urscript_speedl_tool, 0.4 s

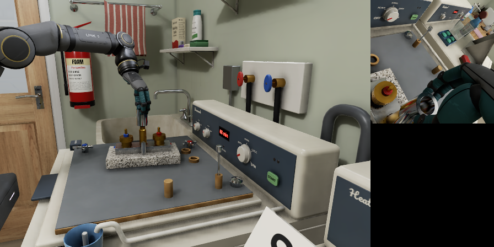R -134 156 777, 1 100 6, 51 5 -86, 26, tips 12 20 104, 21 58 105, 6 58 105. Base. Camera 335, 0 25 97, 100 0 0

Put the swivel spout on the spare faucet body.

speedl(in_tool([0.000, 0.001, 0.028, 0.00, 0.00, 0.00]), a=5)
rq_move(220)
set_thumb([0.000, 0.000, 0.000])
set_index([0.000, 0.000, 0.000])
set_middle([0.000, 0.000, 0.000])
set_base([0.000, 0.000, 0.000])
